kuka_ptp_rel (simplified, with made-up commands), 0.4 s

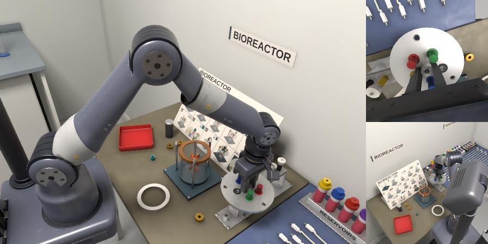R joints 18 48 75 0 57 62, 554 -155 121, 0 1 -100, -98 -18 0, 25. Torso joints 577. Base. Camera 132 -557 772, 35 72 -60, 91 -42 2

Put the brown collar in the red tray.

PTP_REL {A1 0.04, A2 -0.04, A3 0.08, A4 0.04, A5 -0.11, A6 -0.06}
GRIP(36.8)
